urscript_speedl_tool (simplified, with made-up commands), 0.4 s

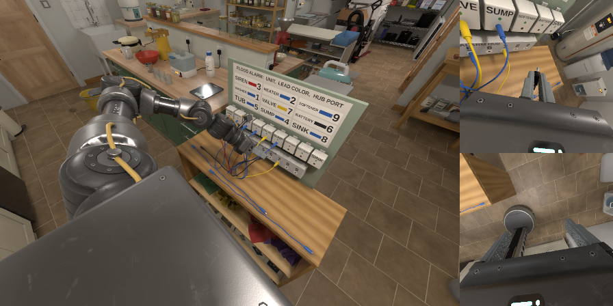R 510 303 -136, 0 100 0, 67 0 -74, 110. L 129 510 467, 80 59 -12, 16 -40 -90, 11. Base. Head 48 47. Camera 745, 0 73 68, 100 0 0

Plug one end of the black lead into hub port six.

right: speedl(in_tool([0.000, 0.000, 0.000, 0.00, 0.00, 0.00]), a=5)
right: rq_move(0)
left: speedl(in_tool([-0.074, -0.166, -0.009, 0.18, 0.29, -0.61]), a=5)
left: rq_move(254)
set_base([0.000, 0.000, 0.000])
set_head([0.00, 0.00])
